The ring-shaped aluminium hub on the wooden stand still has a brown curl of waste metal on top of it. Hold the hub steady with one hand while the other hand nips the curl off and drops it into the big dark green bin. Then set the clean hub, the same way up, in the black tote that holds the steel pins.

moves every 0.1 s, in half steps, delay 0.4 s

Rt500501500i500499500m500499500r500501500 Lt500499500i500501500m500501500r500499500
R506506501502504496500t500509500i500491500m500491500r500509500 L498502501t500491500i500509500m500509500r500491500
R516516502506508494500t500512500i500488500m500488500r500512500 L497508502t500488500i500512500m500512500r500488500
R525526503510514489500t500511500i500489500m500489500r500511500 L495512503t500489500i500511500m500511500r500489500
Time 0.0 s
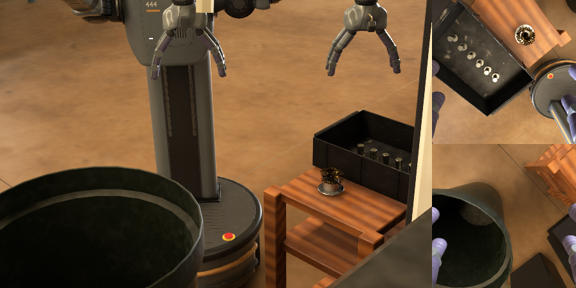C528 R478667666500600500600500498151t522413676i522587676m478587676r478413676e389618726 L595680688500600500400500502151t522588676i522412676m478412676r478588676e599639791

R537534505514520484500t500508499i500490499m500490499r500510499 L495514503t500492500i500511500m500511500r500489500
R541540504515522483500t500505500i500489500m500489500r500511500 L494518506t500495500i500511500m500511500r500489500
R544544505516522480500t500505500i500489500m500489500r500511500 L493518507500502500500t500495500i500511500m500511500r500489500
R545546507516524480500t500506500i500488500m500488500r500512500e497528488 L493522507t500494500i500511500m500511500r500489500
R545546507516526480500t500508500i500496500m500496500r500504500e495528489 L492524505t500493500i500504500m500504500r500496500
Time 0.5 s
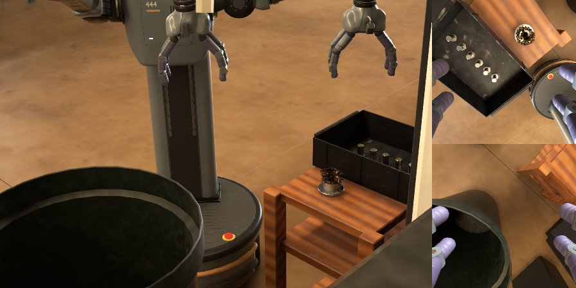C528 R482671667506600505599494490130t522426676i522574676m478574676r478426676e389621725 L594681689500600500400500502130t522575676i522425676m478425676r478575676e599641791

R545544507517524479500t500508500i500496500m500496500r500504500e493532490 L490528507t500492500i500504500m500504500r500496500
R545544507517524479500t500509500i500497500m500497500r500503500 L490528507500502500500t500492500i500504500m500504500r500496500
R544544505516524480500t500500501i500493500m500493500r500507500 L488528508t500501500i500505500m500505500r500495500
R543546508516524480500t500509501i500479499m500479499r500521499e493520493 L488530508t500492500i500520499m500520499r500480499e501574490
R543546508516524480500t500500499i500499500m500499500r500501500e485536491 L490534507t500497500i500501500m500501500r500499500e502542499
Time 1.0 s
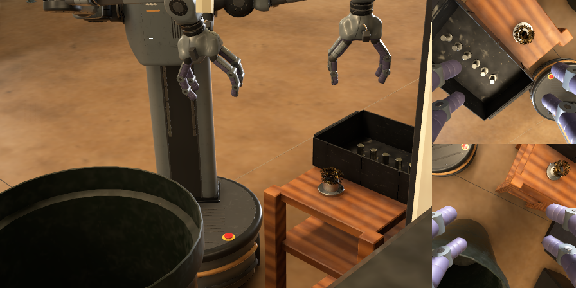C528 R496684669526595517592481466105t522436676i522560676m478560676r478440676e390629721 L592688690500600500400500502107t522565676i522439676m478439676r478561676e601648792

R543544508515524479500t500511499i500490500m500490500r500510500e484546489 L491534508502502499500t500499500i500498500m500498500r500502500
R542546506516526477500t500499499i500510500m500510500r500490500 L489532505t500500499i500491500m500491500r500509500
R545546507517526479500 L489532502500502500500e499520506
R546546508516524480500 L492534503t500499500e499514506
R544546509516524480500 L491532501500502500500e499514506
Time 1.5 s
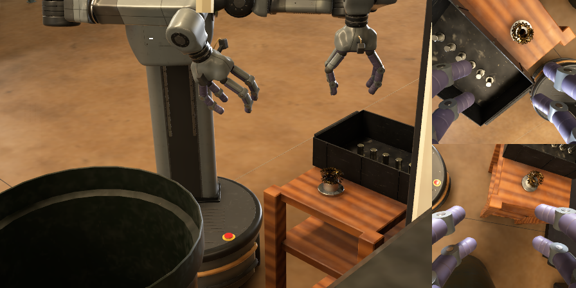C528 R509696672547585523577473442086t522444676i522549676m478549676r478451676e388638718 L590696692500600500400500503088t522556676i522450676m478450676r478550676e602666791

R543546508516524480500 L492532498500502500500
R543546508516524480500 L492532495500502500500
R544548509515526479500 L493532493500502500500
R546548508515526479500 L493532490500502500500
R544546509516524480500e505536497 L496526486500504500500
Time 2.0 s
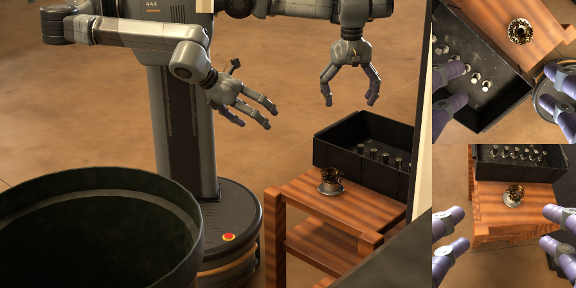C528 R522708674567571522555472422093t522444676i522556676m478556676r478444676e386649716 L587705692500600500400500505095t522557676i522443676m478443676r478556676e601672792

R544546509516524480500 L500522481
R547546510516526480500 L500518478500502500500
R547548510516526480500 L502514477498502501500e501408494
R545546511515524479500 L505510478498502501500e495408489
R545546511515524479500 L505508478e491426482
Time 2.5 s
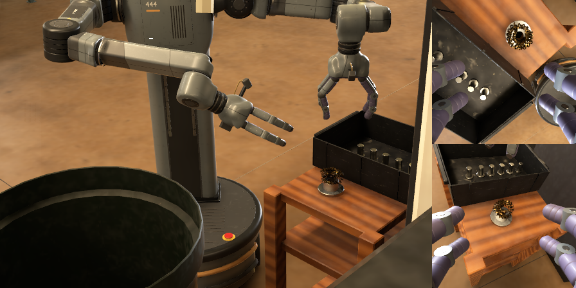C528 R535721676583554514530478407093t522444676i522556676m478556676r478444676e386661715 L585714690500600500400500508095t522557676i522443676m478443676r478557676e601672792

R544546509516524480500 L503506479e491452482
R543542508515524483500 L503502479498502501500
R537538509512520485500 L504502483
R530530509508516487500 L505500485
R519518504506510491500 L502500489
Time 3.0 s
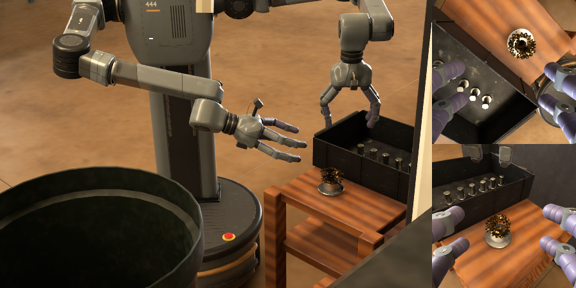C528 R549733678593536501505490401093t522444676i522556676m478556676r478444676e391673715 L587717684500600501400500509095t522557676i522443676m478443676r478557676e600649789

R508506502
R500502500500502500500
L498500501
hold
hold
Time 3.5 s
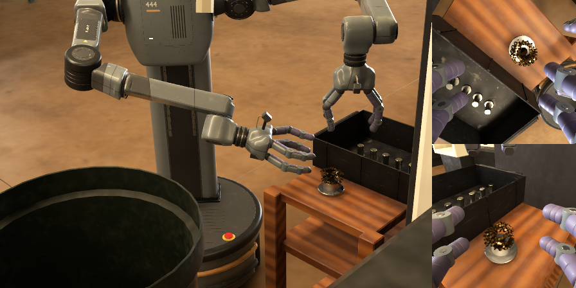C528 R557740680596526490490500400093t522444676i522556676m478556676r478444676e398683717 L588718680500600500401500510095t522557676i522443676m478443676r478557676e598642785

hold
R511518502t500502500i500498500m500498500r500502500 L490502499t500495500i500505500m500505500r500495500
R522538505t500505500i500493500m500493500r500507500 L478508500
R532552505t500501500i500499500m500499500r500501500 L474518500t500495500i500505500m500505500r500495500
R536556500 L474528500t500496500i500505500m500505500r500495500
R537556502i500502500m500502500 L476536499t500498500
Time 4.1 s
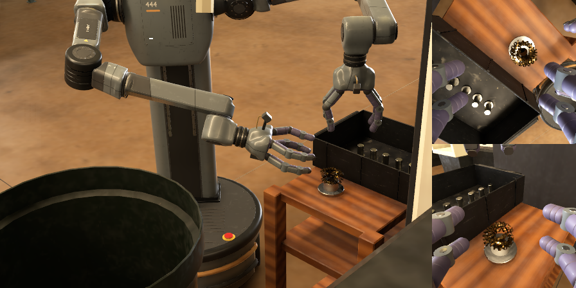C528 R557741679596526490489500401093t522444676i522556676m478556676r478444676e398682717 L587718680500600500401500510094t522557676i522443676m478443676r478556676e599642785

R534550502r500499500 L479544501t500492499i500512499m500512499r500488499
R531542499 L484544501t500498500i500503500m500503500r500497500
R527534497 L488542500i500499500m500499500r500501500
R522528498 L493538500
R519524500e529520519 L496534500r500503500
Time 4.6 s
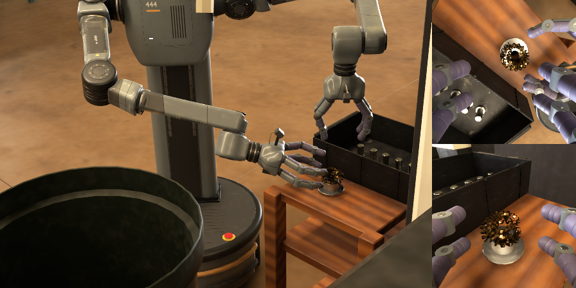C528 R567755680596526490490500401090t522445676i522554676m478554676r478446676e407698723 L581725679500600500401500510080t522550676i522451676m478451676r478549676e598641783

R514516500e523512514 L498528501
R509510499e516506511 L498522501
Re508502505 L498512501
L500504500
hold
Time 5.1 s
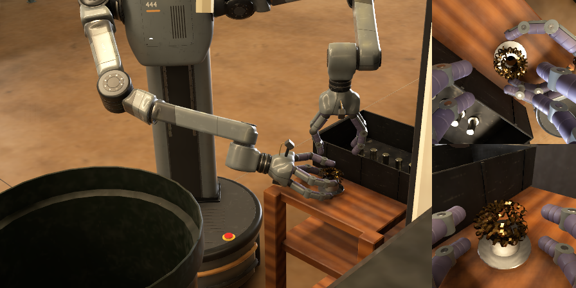C528 R573764680596526490490500401090t522445676i522554676m478554676r478446676e417709731 L578736680500600500401500510077t522548676i522452676m478452676r478548676e597641780

hold
R500500500
hold
Rm500490500r500510500
hold
Rm500491500r500509500
Rm500492500r500508500
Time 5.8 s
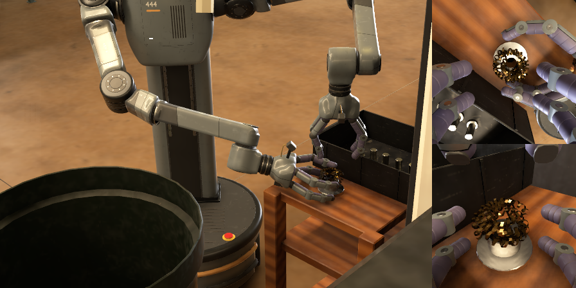C528 R574765680596526490489500401090t522445676i522554676m478554676r478446676e420710732 L578739680500600500401500510077t522548676i522452676m478452676r478548676e597641779

Rm500492500r500507500
Rr500508500
hold
hold
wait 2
L494522502
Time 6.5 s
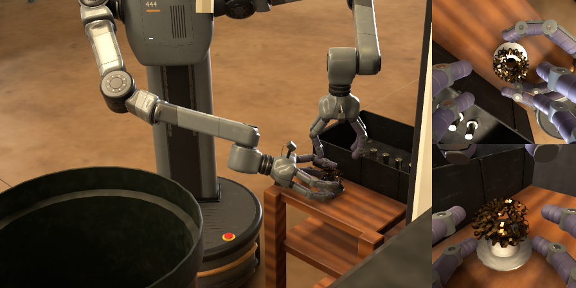C528 R574765680596526490489500401090t522445676i522554676m478544676r478456676e420710732 L578739680500600500401500510077t522548676i522452676m478452676r478548676e597641779

L489548502
L488562500
L488564500
L489560502
L492552503
L496542500
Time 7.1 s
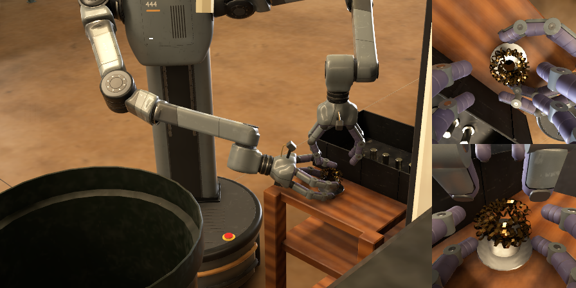C528 R574765680596526490489500401090t522445676i522554676m478545676r478456677e420710732 L577746680500600500401500510077t522548676i522452676m478452676r478548676e597641777

L496534500
L497526499
L498518501
hold
hold
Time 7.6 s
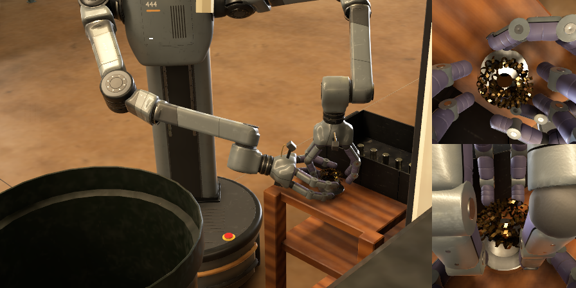C528 R574765680596526490489500401090t522445676i522554676m478545676r478456677e420709732 L575760680500600501401500510077t522548676i522452676m478452676r478548676e595642770

L500500500
hold
Lt500496500i500504500m500504500r500496500
Lt500488500i500512500m500512500r500488500
Lt500488500
Lt500488500i500512500m500512500r500488500
Lt500487500i500512500m500512500r500488500
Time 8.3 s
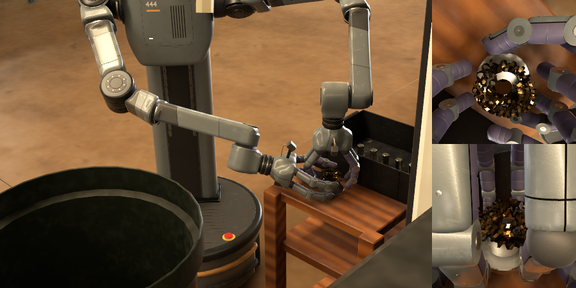C528 R574765680596526490489500401090t522445676i522554676m478545676r478456677e420710732 L575764680500600500401500510077t522548676i522452676m478452676r478548676e594643769

Lt500489500i500512500m500512500r500488500
Lt500494500i500505500m500505500r500495500
Lt500501500i500497500m500499500r500495500
Lt500497499i500502499m500503499r500498499
Lt500493498i500509498m500509498r500492498
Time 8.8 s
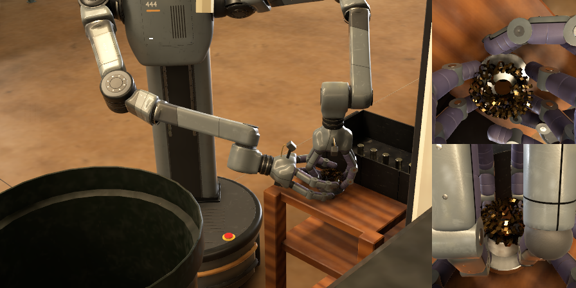C528 R574765680596526490489500401090t522445676i522554676m478545676r478456677e420710732 L575764680500600500401500510046t522531676i522467676m478467676r478533676e594643769

Lt500489497i500515496m500514496r500489496
hold
L500498500t500494498i500507498m500508498r500494498
L500486500t500497499i500502500m500504499r500498500
L500472500t500499500i500500501m500501500r500500501
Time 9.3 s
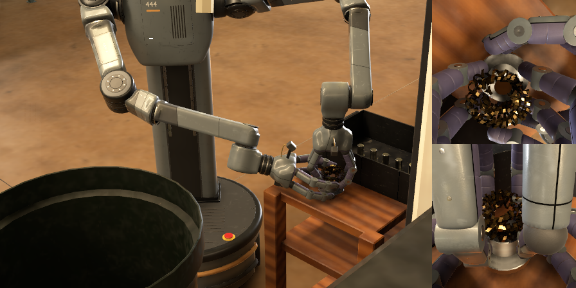C528 R574765680596526490489500401090t522445676i522554676m478545676r478456677e420710732 L575764680500600500401500510031t522524676i522474675m478474675r478524675e594643769

L502456499t500500501i500498501m500500501r500502501
L503448501t500501501i500497501m500498501r500503501e510500527
L504444500
L506444498t500501500m500498501r500502501
L506450498t500499500m500500501r500501501
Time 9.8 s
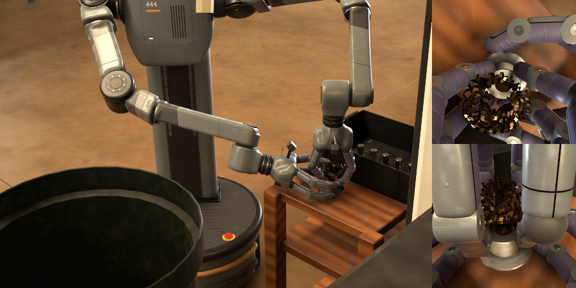C528 R574765680596526490489500401090t522445676i522554676m478545676r478456677e420710732 L575761680500600500401500510020t522519674i522480674m478479674r478519674e595642770

L504460500
L503478501t500502500m500501500
L501492502t500501500
hold
Lt500502500i500499501
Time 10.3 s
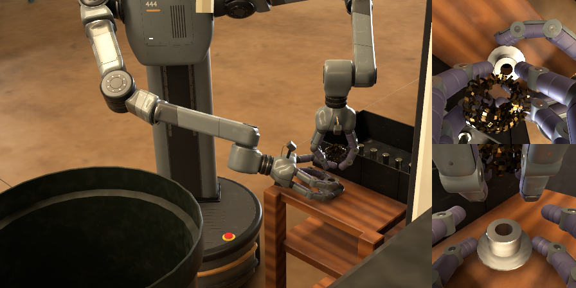C528 R574765680596526490489500401090t522445676i522554676m478545676r478456677e420710732 L576746680500600500401500510024t522521675i522478675m478476676r478522675e597642777

L500496500
L502476499
L503454498
L502428499496500500500r500501500
L500414500492500503500e516526542
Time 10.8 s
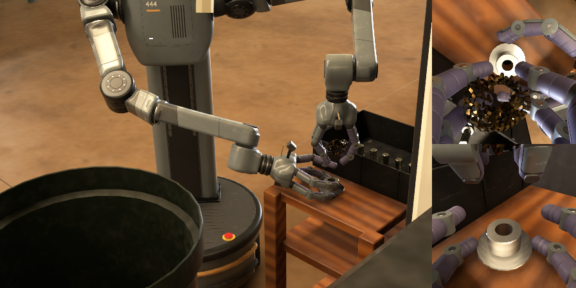C528 R574765680596526490489500401090t522445676i522554676m478545676r478456677e420710732 L577744680500600500401500510026t522522676i522477675m478477676r478523676e597642778

L491418501487500506500e520564546
L484432498484498508500e520594546
L479444497481498508500e512608537
L476462496481498508500e502616525
L472478497481498508500
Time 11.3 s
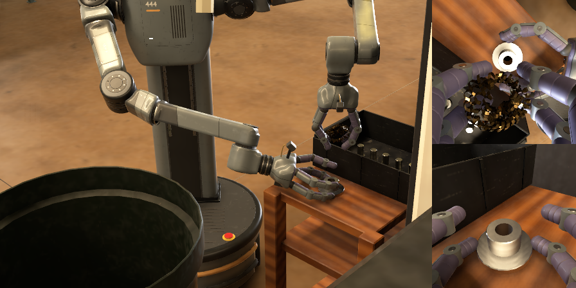C528 R574765680596526490489500401090t522445676i522554676m478545676r478456677e420710732 L577729679499600496401499510028t522524676i522476676m478477676r478523676e599644784

L469484496481498508500
L452486488481500508500
L427482476478502507500
L430486474482502505500
L452492481491502504500
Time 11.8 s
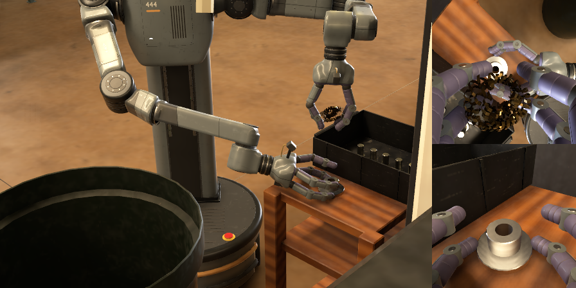C528 R574765680596526490489500401090t522445676i522554676m478545676r478456677e419710732 L572716678492598480401494510028t522524676i522476676m478477676r478524676e601674793

L467496486497502502500
L471498485497504502500
L471498485e503472491
L471498485496502500500e500484486
L470498484e496510479
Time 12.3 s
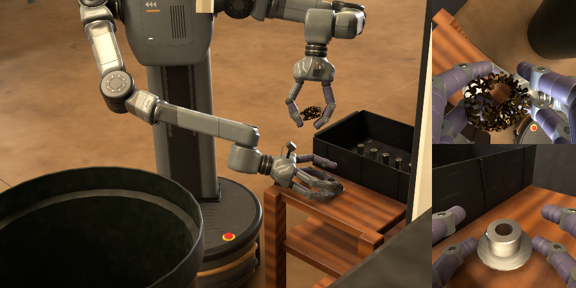C528 R574765680596526490489500401090t522445676i522554676m478545676r478456677e420710732 L557712673487592464401490512028t522524676i522477676m478477676r478524676e600679793

L467498483497502499500
L465498482
L465500482500504500500
L466498481499504498500
L464500481
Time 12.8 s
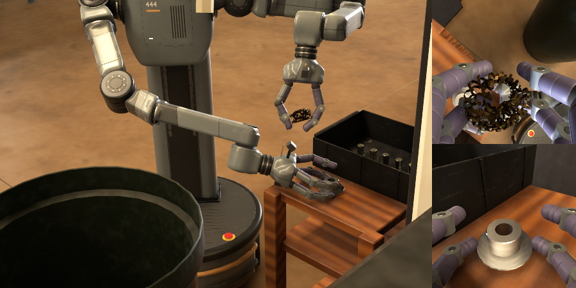C528 R574765680596526490489500401090t522445676i522554676m478545676r478456677e420710732 L548712668486591461401490514028t522524676i522476676m478477676r478524676e601673788

L444500472499504498500
L423500459500508496500
L409500452500508496500
L405500449500508496500
L408498450500508496500
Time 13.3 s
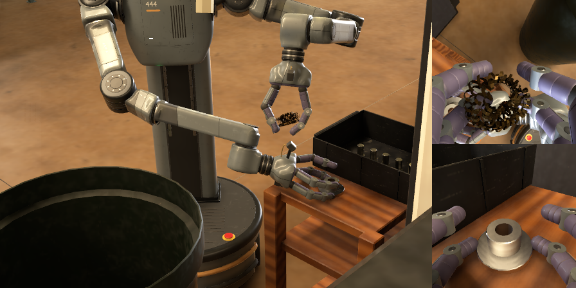C528 R574765680596526490489500401090t522445676i522554676m478545676r478456677e420710732 L540711663485591461402491517028t522524676i522476676m478477676r478524676e596685778

L409498452500508496500
L409500452500508496500e429512424
L408500450500508496500e426508429
L407502453498508497500e427502435
L409504452498506497500
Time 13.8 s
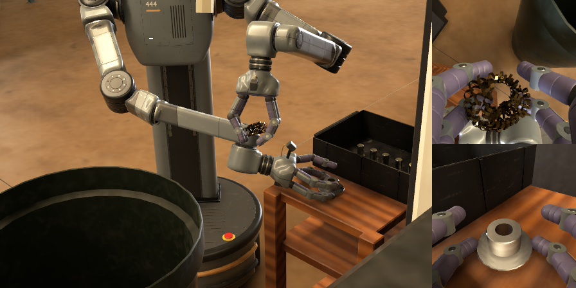C528 R574765680596526490489500401090t522445676i522554676m478545676r478456677e420710732 L515712650486592463403495524028t522524676i522476676m478477676r478524676e580695753

L409510452498506497500
L409512452496508498500
L410518453494508499500
L413522454494506499500
L414530456493506500500e430500474
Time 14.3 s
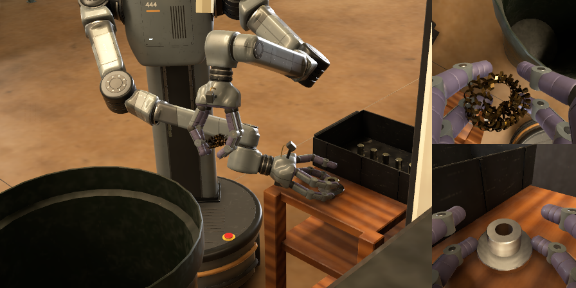C528 R574765680596526490489500401090t522445676i522554676m478545676r478456677e419710732 L490712636487592464405499531028t522524676i522476676m478477676r478524676e560696734

L414532456491506501500e429504479
L418536458491506501500
L425538461492506503500
L435538466492506503500
L445534471492504503500
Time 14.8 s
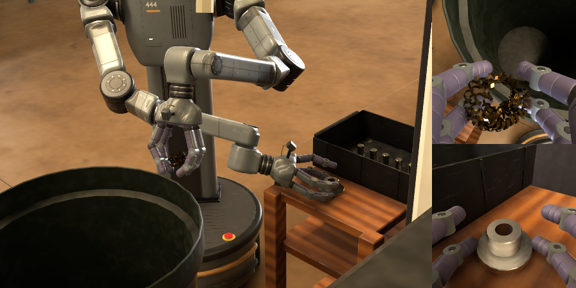C528 R574765680596526490489500401090t522445676i522554676m478545676r478456677e419710732 L465718623487592462407502537028t522524676i522476676m478477676r478524676e540693722

L457526478
L469520482495502503500
L484512489
hold
hold
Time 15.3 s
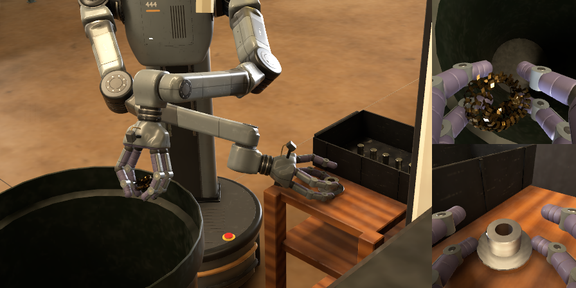C528 R574765680596526490489500401090t522445676i522554676m478545676r478456677e420710732 L445727612485589458409504542028t522524676i522476676m478477676r478524676e524692718

hold
L501500502500500500500m500499500
Lt500505501i500495501m500494501r500505501
L500500500t500516501i500484501m500483501r500516501
Lt500524500i500476500m500476500r500524500
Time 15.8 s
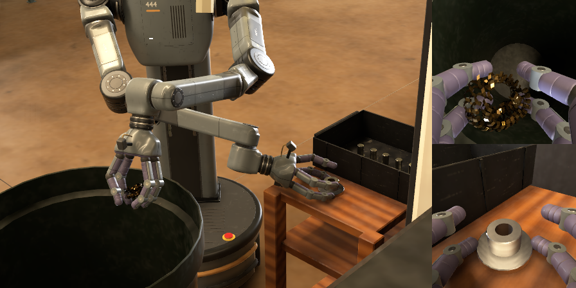C528 R574765680596526490489500401090t522445676i522554676m478545676r478456677e420710732 L441730610483588456410504543028t522524676i522476676m478477676r478524676e520692718

Lt500520499i500479499m500480499r500521499
Lt500511499m500488499
hold
hold
hold
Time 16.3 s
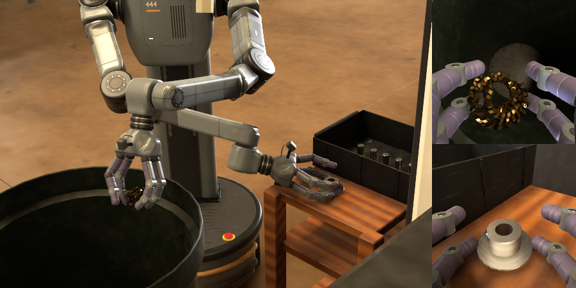C528 R574765680596526490489500401090t522445676i522554676m478545676r478456677e420710732 L441730610483588456410504543056t522539677i522463677m478463677r478537677e520692718

hold
hold
hold
hold
hold
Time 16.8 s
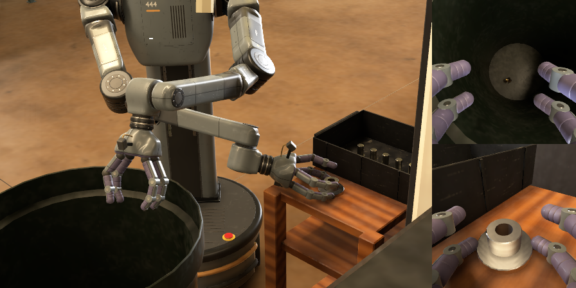C528 R574765680596526490489500401090t522445676i522554676m478545676r478456677e420710732 L441730610483588456410504543080t522549676i522451676m478451676r478550676e520692718

hold
hold
hold
hold
Rm500495500r500505500 L518490510502498499500t500496500i500504500m500504500r500496500
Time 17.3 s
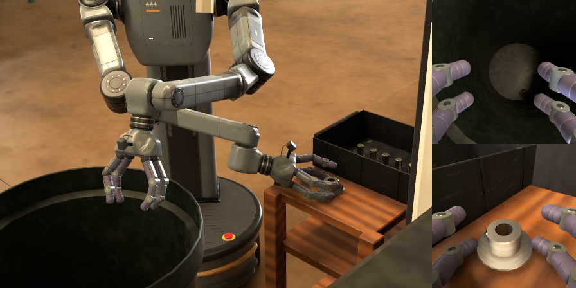C528 R574765680596526490489500401090t522445676i522554676m478545676r478456677e420710732 L441730610483588456410504543080t522550676i522451676m478451676r478550676e520692718

Rm500498500r500502500 L542480521504498500500t500488500i500512500m500512500r500488500
Rt500499500i500501500m500501500r500499500 L563470531506496498500t500488500i500512500m500512500r500488500e550512511
Rt500497500i500503500m500502500r500498500 L576466537508494497500t500490500i500511500m500511500r500489500
Rm500503500r500497500 L584466541509494499500t500494499i500510498m500510498r500490498
R497496499t500501500i500500499 L589466545511494498500t500498500i500502500m500503500r500498500
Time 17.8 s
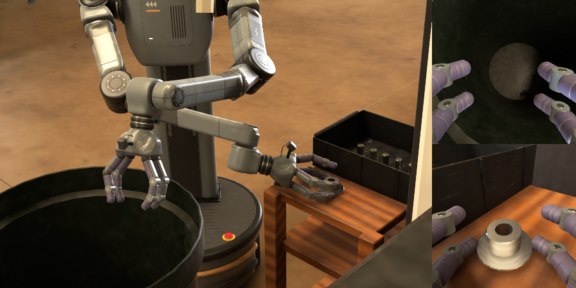C528 R574765680596526490489500401090t522445676i522554676m478545677r478456677e420710732 L442729611484589456410504542079t522549676i522451676m478451676r478549676e521692718

R486482500i500499500m500505500r500495500 L593472547511494498500t500495499i500508499m500508499r500492499
R468466502m500507499r500492499 L591476546511494498500t500488497i500517496m500517496r500484496e563502524
R447454503 L591480546512494497500t500501501i500499501m500498501r500501501e561504527
R429450505i500499500 L593482547512494497500e560502530
R417452504r500499500 L595488548512492497500t500507502
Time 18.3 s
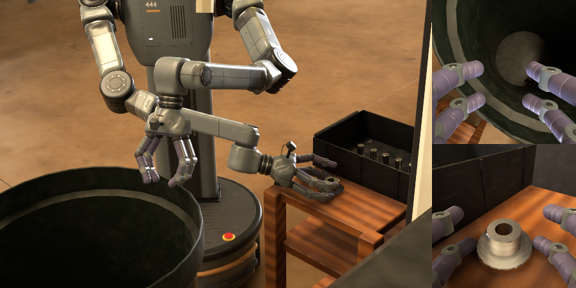C528 R574764680596526490489500401094t522443676i522556676m478548677r478453677e419709732 L463720621487591461408503538049t522535675i522467675m478467675r478534675e539694722

R411456503 L594492546511492498500
R413462502 L594496546511494498500i500498500m500498500
R417466501 L595498548512494497500
R431472500 L595500548512494497500e554498543
R447480499 L597500547512494497500e552498547
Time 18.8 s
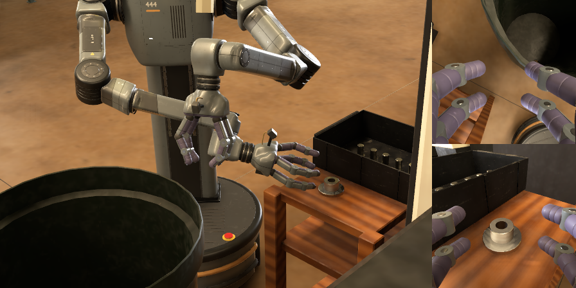C528 R558753680596526489488500401091t522445676i522555676m478554676r478445676e400695721 L489715634490594469405501533048t522534676i522467676m478467676r478533676e557694731

R472488501 L597502547512494497500
R491496501 L597502547511494498500
L595504548511498498500
L595506548512504497500
R500500500 L593510547512510497500
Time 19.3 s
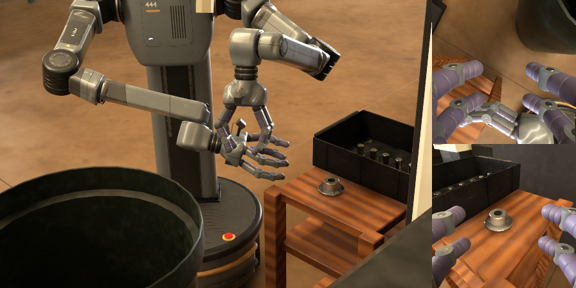C528 R537745680596526489489500401091t522445676i522555676m478554676r478446676e379687720 L514715648494597477404500527050t522535676i522465676m478465676r478534676e573694744

L591516546511516495500
L585522543511524495500e534480552
L574524538511530495500
L561528532508534495500
L551530527508534495500
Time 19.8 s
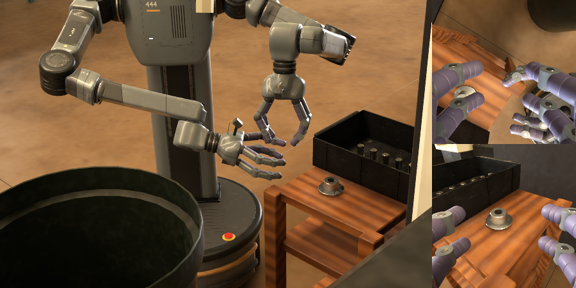C528 R536745680596526490489500401091t522445676i522555676m478554676r478446676e378687721 L540716661496599486404500529050t522535676i522465676m478465676r478534676e587688760

L548542526507534496500
L550556525507534496500
L548574526505528497500
L541586523503518498500
L531584518502510499500
